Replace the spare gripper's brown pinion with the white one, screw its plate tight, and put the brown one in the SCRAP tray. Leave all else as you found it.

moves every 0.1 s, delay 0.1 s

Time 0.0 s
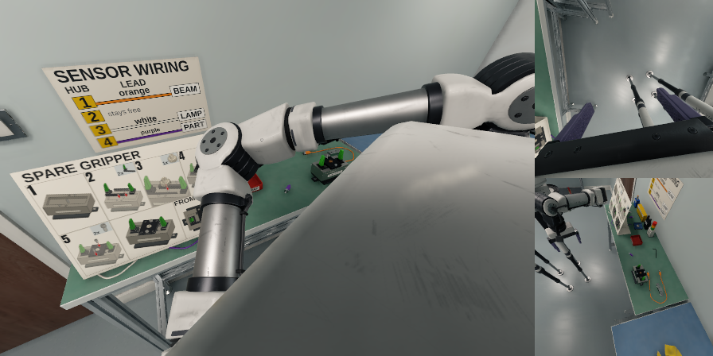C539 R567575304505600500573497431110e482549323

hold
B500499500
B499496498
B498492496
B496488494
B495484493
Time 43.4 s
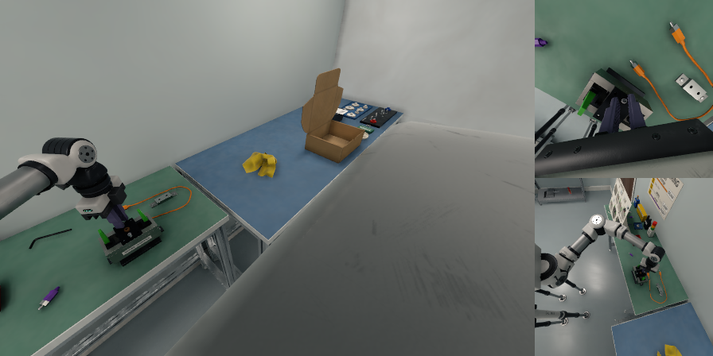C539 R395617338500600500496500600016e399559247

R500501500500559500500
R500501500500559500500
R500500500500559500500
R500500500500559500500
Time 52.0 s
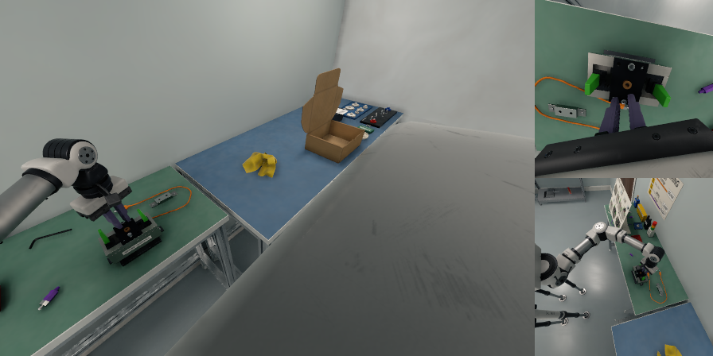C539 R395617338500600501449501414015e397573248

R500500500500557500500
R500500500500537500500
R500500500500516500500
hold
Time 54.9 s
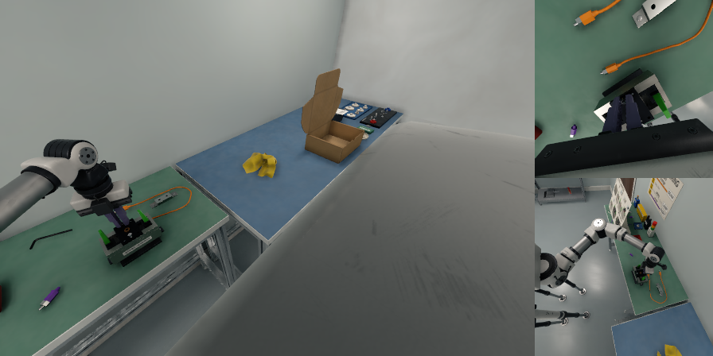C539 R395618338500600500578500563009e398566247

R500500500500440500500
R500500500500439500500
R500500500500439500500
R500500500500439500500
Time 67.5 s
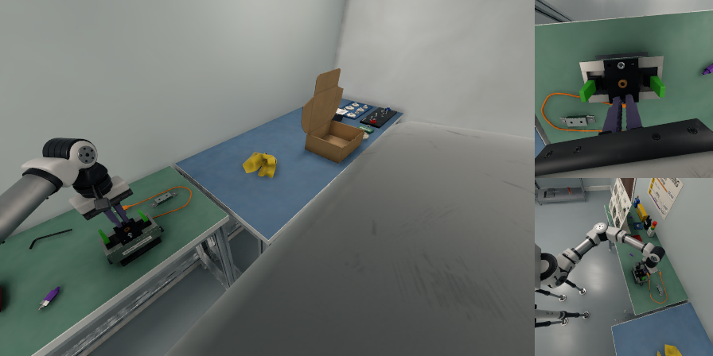C539 R395617338500600500464500407009e397573248

R500500500500439500500
R500500500500439500500
R500500500500439500500
R500500500500440500500
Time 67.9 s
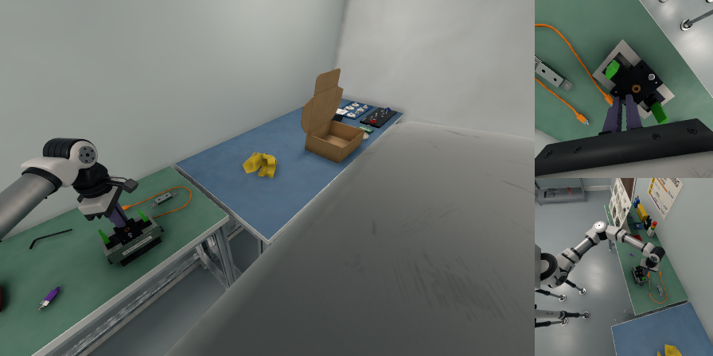C539 R395617338500600500535500406009e397571248

R500500501500439500500
R500500501500439500500
R500500501500439500500e501496500
R500500501501440500500
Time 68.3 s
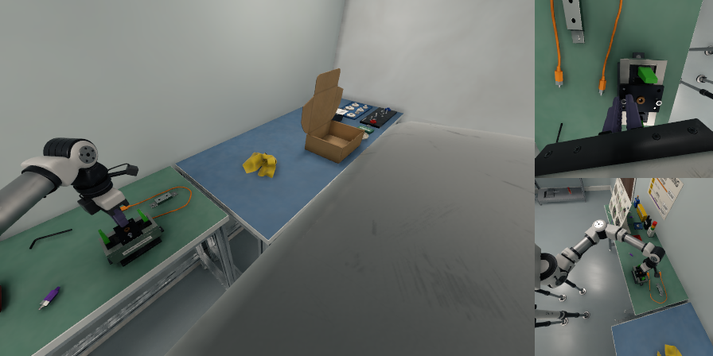C539 R395617338500600500597500474009e398568248

R500500501501440500500
R500500501500439500500
R500500501500439500500
R500500501500439500500e501494499
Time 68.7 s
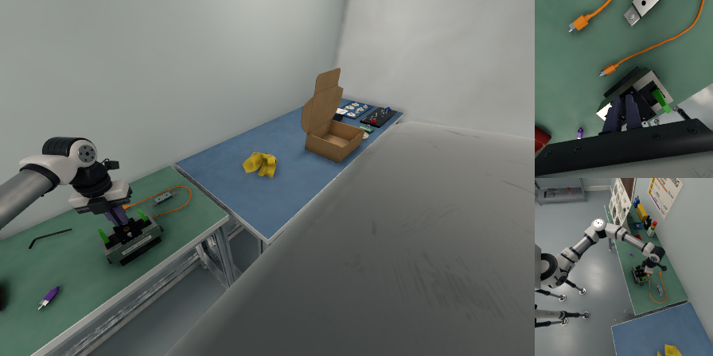C539 R395616338500600500589500545009e398566248

R500500500500440501500
R499500500500440501500
R499500500500439500500
R499500500500439500500
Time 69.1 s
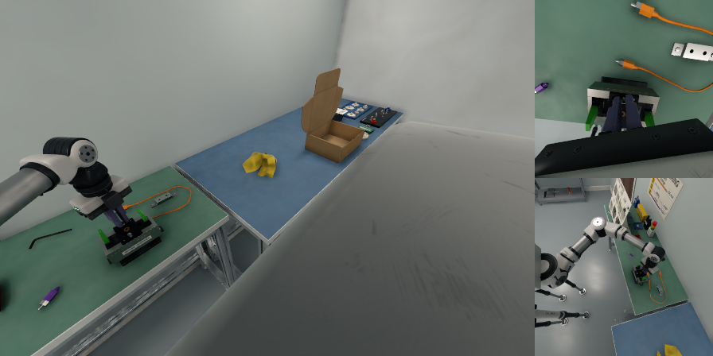C539 R395617338500600500527500596009e398563247

R499500500500439500500
R500500500500439501500e502492500
R499500500500439501500
R499500500500444500510
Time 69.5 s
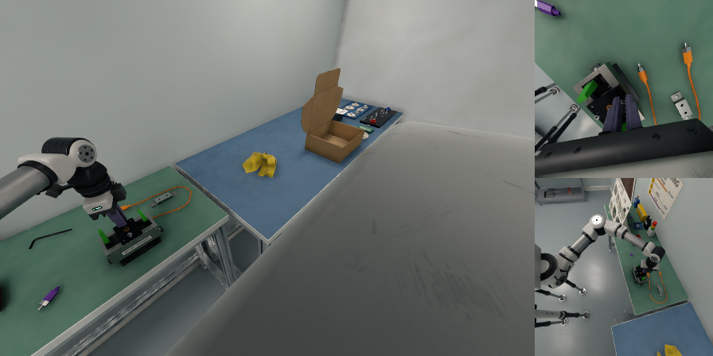C539 R395616338500600500437500578009e400558247

R499500500500463500507
R500500500499484500500
R500500500
hold
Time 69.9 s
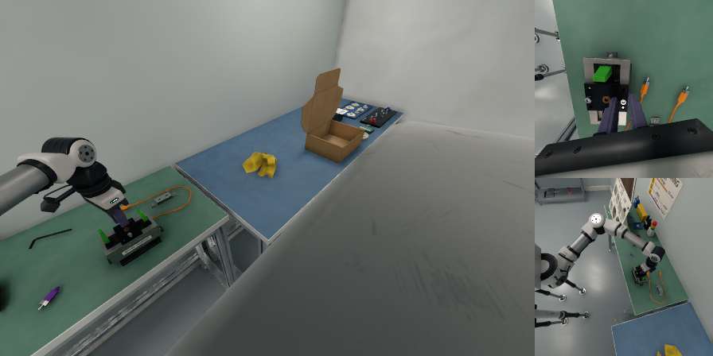C539 R395616338500600500410500544016e400556248

hold
hold
hold
R500500500500523500500
R500500500500547500500
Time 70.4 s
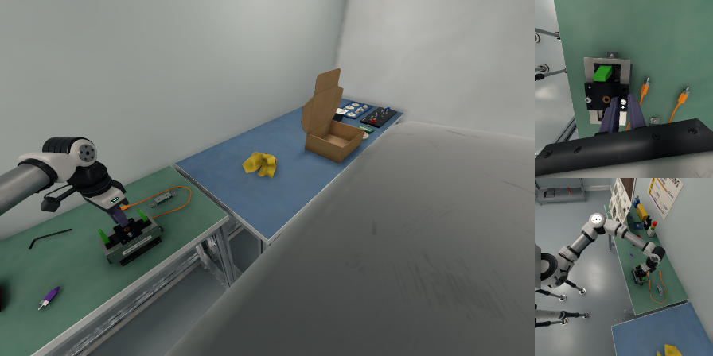C539 R395616338500600499415500552016e400557248

R500500500500560500500
R500500500501560500500
R500500500500560500500
R500500500500561500500
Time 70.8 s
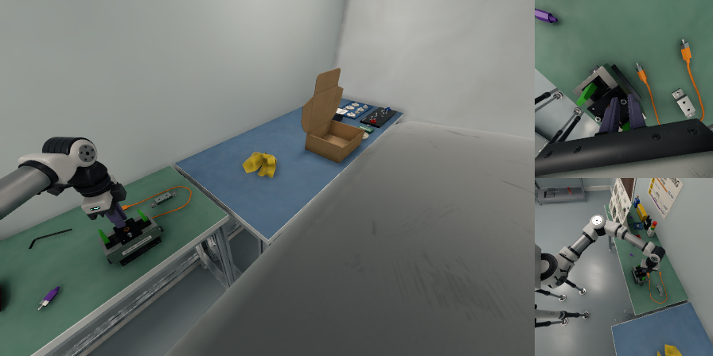C539 R395616338500600500481500598016e399561247

R501500501500561500500
R500501500500561500500
R500500500500561500500
R500500500500561500500
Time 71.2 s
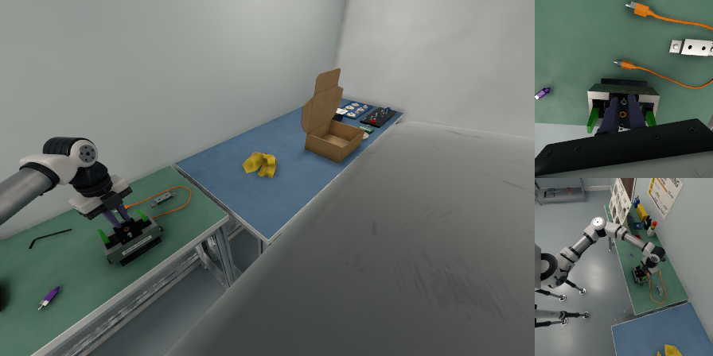C539 R395616338500600500561500580016e398564247

R500500500500560500500e498511501
R500500500500560500500
R500500500500561500500
R500500500500561500500
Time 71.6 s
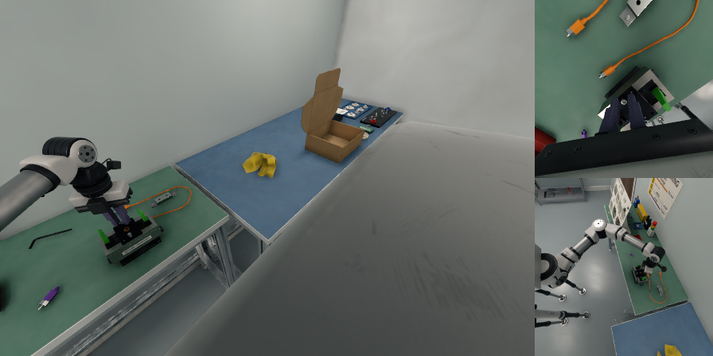C539 R395616338500600500600500508016e398568247

R500500500500561500500
R500500500500560500500
R500500500500560500500
R500500500499561500500
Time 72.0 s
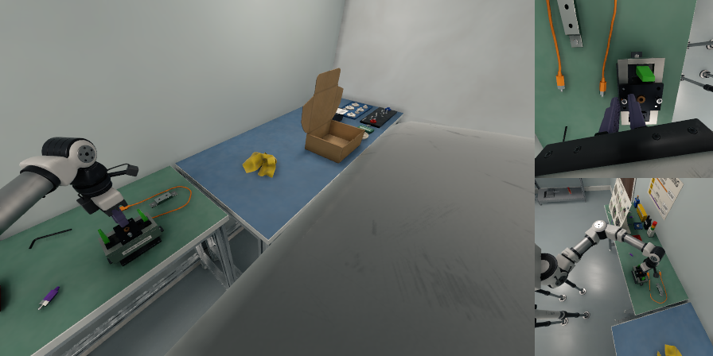C539 R395616338500600501573501432016e397570247

R500500500499561500500
R500500500500561500500
R500500500500560500500
R500500500500560500500
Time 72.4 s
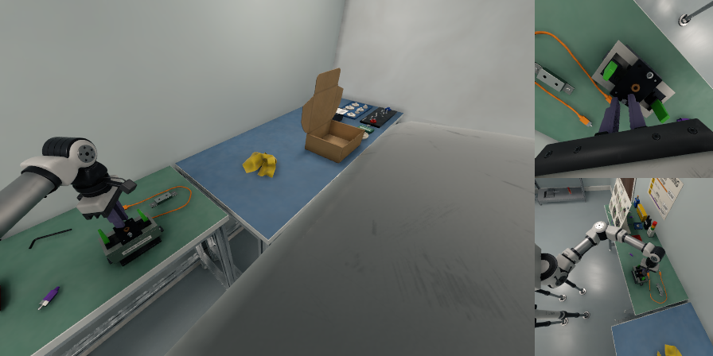C539 R395616338500600500498500400016e397571248

R500500500500561500500
R500501500500561500500e499509501
R500500500500561500500
R500500500500557500500
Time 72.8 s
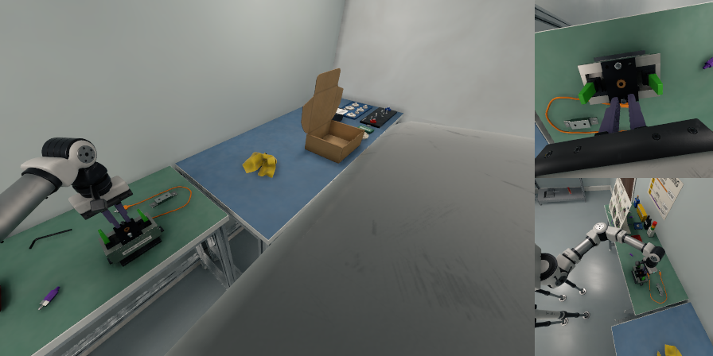C539 R395617338500600500424500435016e397575248

R500500500500537500500
R500500500500515500500
hold
R500500500499500500484
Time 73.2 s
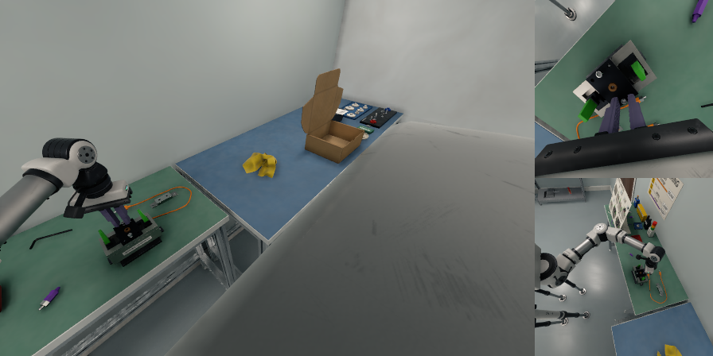C539 R395617338500600500407500463016e397575248

hold
R500500500500500500500
hold
hold
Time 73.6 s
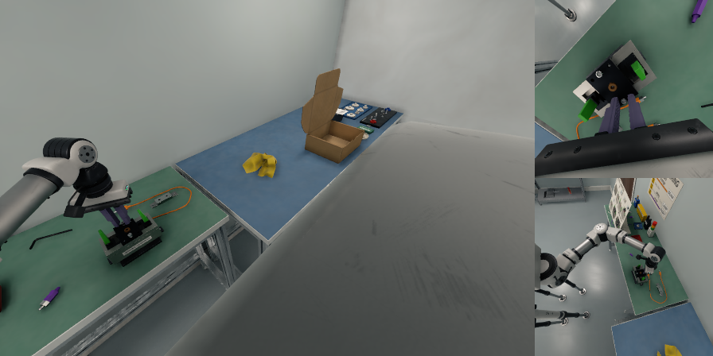C539 R395617338500600500407500463009e397575249

hold
R500501500500496500500
R500501500500478500500
R500501500500457500500
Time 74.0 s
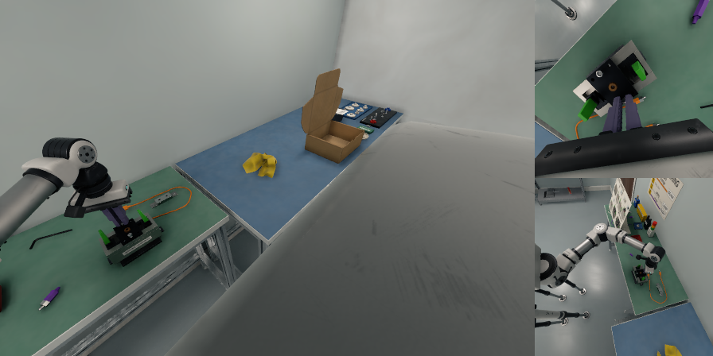C539 R395617338500600500412500453008e397575249

R500501500500445500500
R500501500500443500500
R500501500500443500500
R500501500500442500500
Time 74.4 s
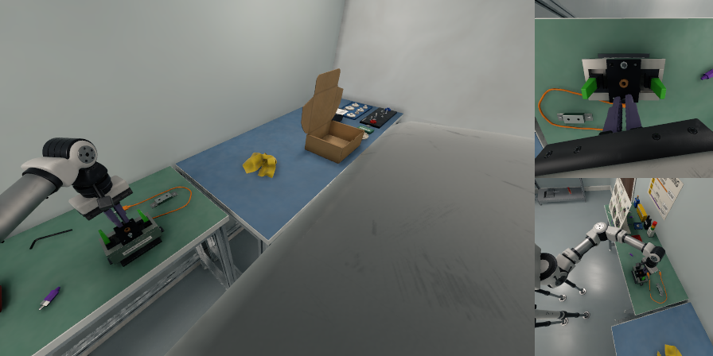C539 R395617338500600500469500405008e397573248

R500501500500442500500
R500501500500442500500e500500500
R500501500500443500500
R500501500500443500500
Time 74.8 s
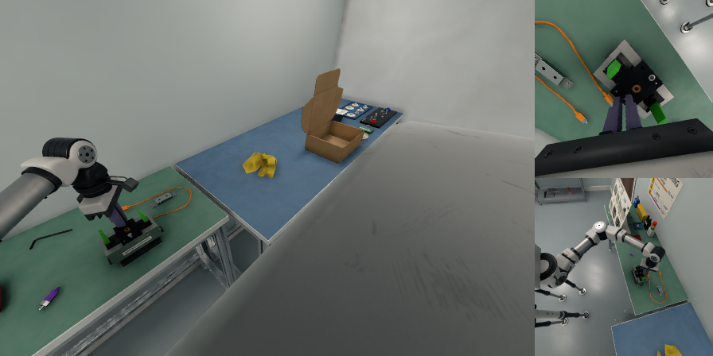C539 R395617338500600500547500412008e397572248

R500501501500442500500
R500501501500442500500
R500501501500442500500
R500501501500442500500
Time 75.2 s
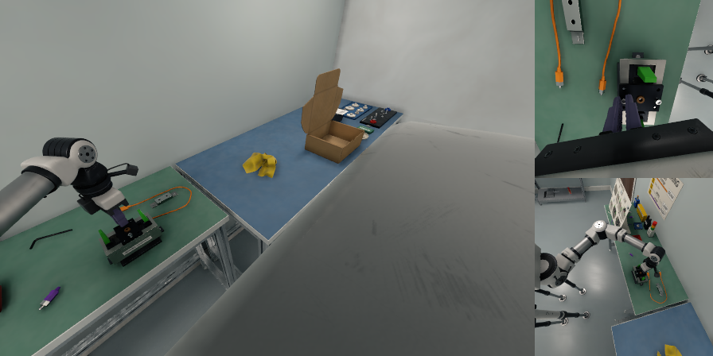C539 R395617338500600500596500472008e397569248

R500501501500442500500
R500501501500443500500
R500501501500443501500
R500501501500442501500
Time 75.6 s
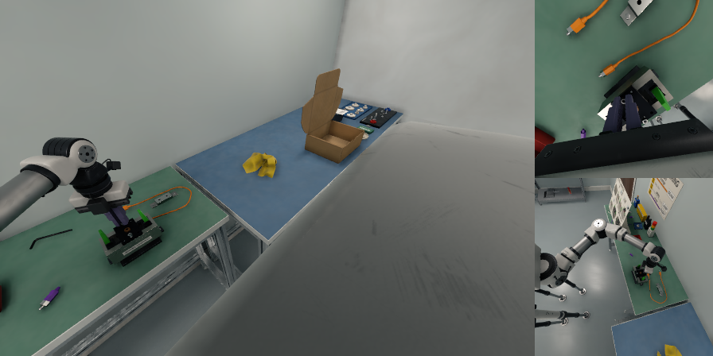C539 R395617338500600500587500549008e398566248

R500501501500442500500
R500501501500442500500e501496499
R499501500500443500500
R500501500500443500500
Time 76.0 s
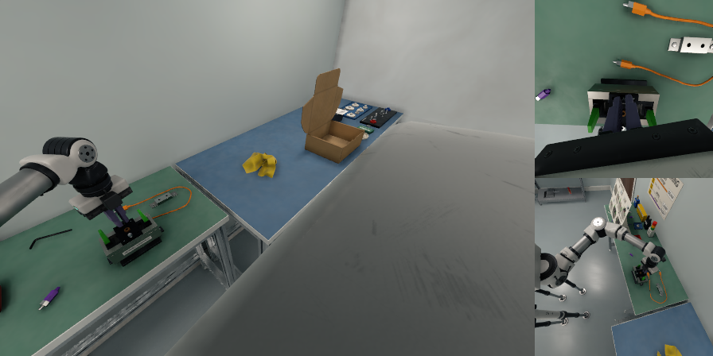C539 R395616338500600500535500594008e398564248

R500501500500442500500
R500501500500442501500
R500501500500442500500
R500501500500446500500
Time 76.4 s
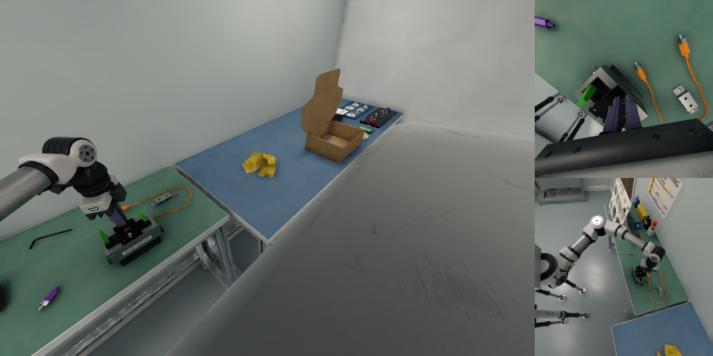C539 R395616338500600500449500586008e399559247

R500499500500465500500
R500498500500485500500
hold
hold
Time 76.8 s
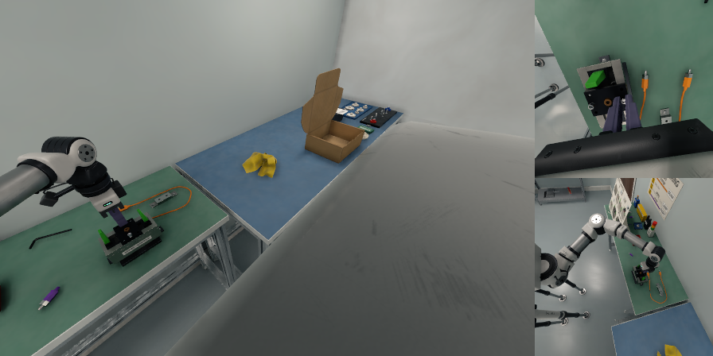C539 R395616338500600500425500566008e400557247

hold
R500501500
R500502500500500500510
R500502500500500500508
hold
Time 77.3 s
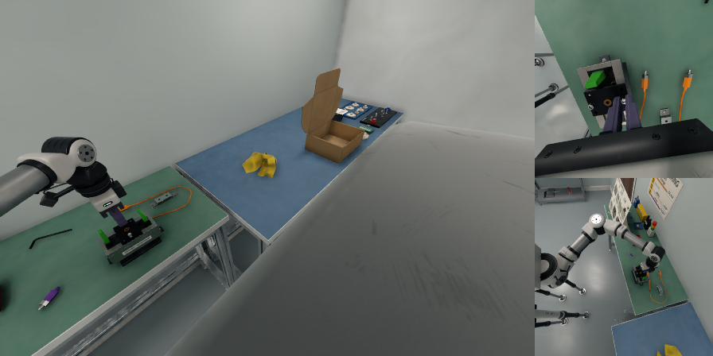C539 R395616338500600500425500566009e400558247

hold
R500500500
R502496498
R504492496
R506492494
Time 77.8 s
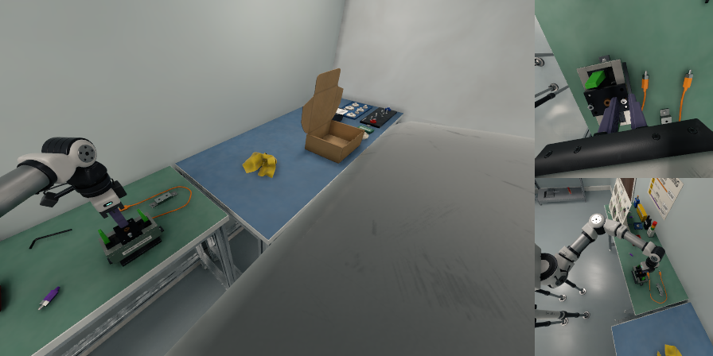C539 R396615337500600500425500566018e400557246

R507496494499500500540
R506499495499501500540
R504500497500501500540
R503500497500501500540
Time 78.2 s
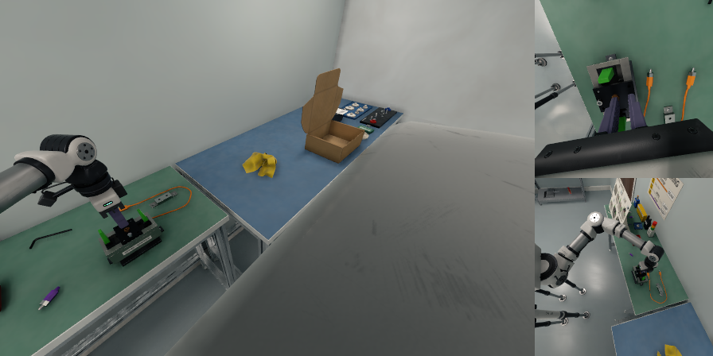C539 R398614335500600499425500566031e400556245

R503500497500500500540
R504501497500500500535
R504501497
R503501497
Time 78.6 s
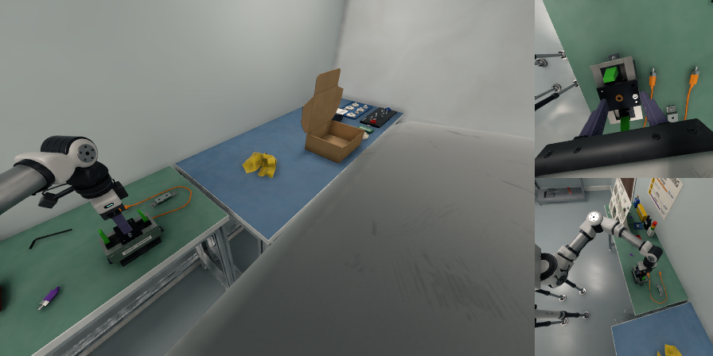C539 R400614334500600500425500567063e400555243

R502502497
R502506498
R502510498500501500500
R501512499e497510499
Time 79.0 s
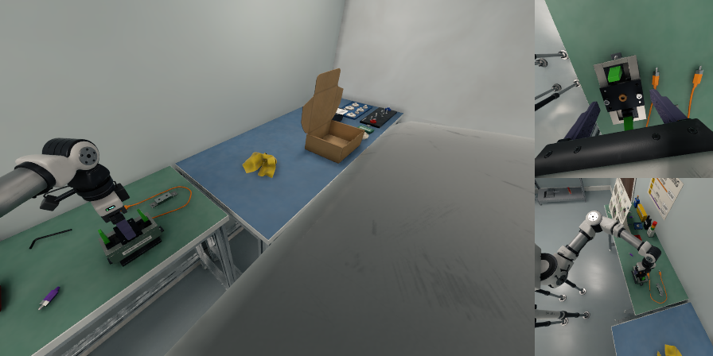C539 R400615333500600500425500567088e400556243

R500513500e497511500
R500509500e498507500
Re500501500
hold
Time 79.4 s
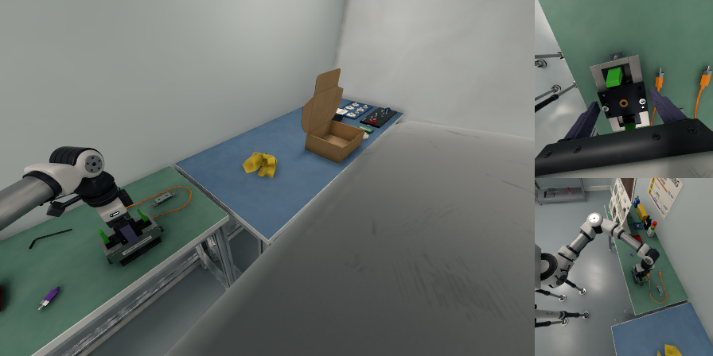C539 R401620333500600500426500567088e399559242

R500500500500500500460
R500500500500500500460
R500500500500500500460
R500500500500500500460
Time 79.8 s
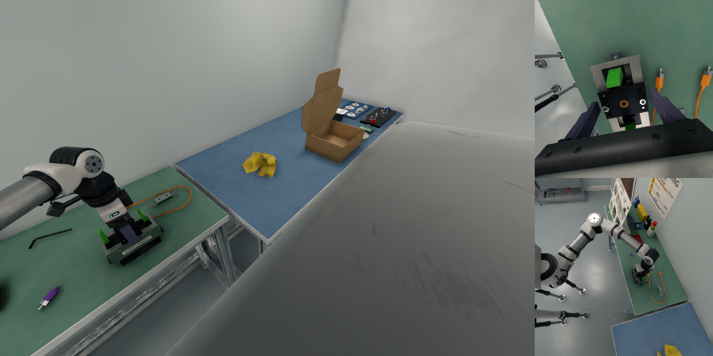C539 R401619333500600500426500567080e399559242

R500500500500500500490
R500500500500500500490
R500500500500500500490
R500498500
R500496500
R500495500
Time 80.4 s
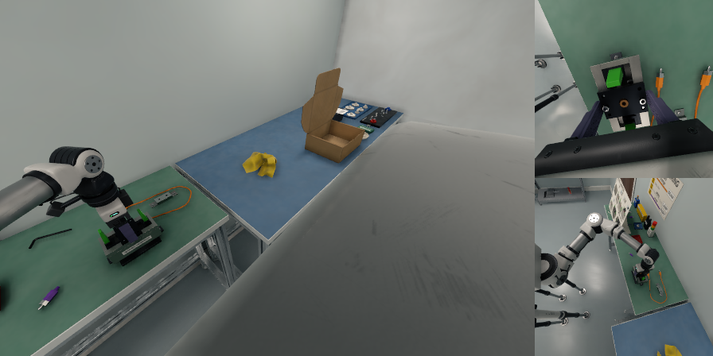C539 R401619333500600500426500567074e399558242

R500495500
hold
hold
hold
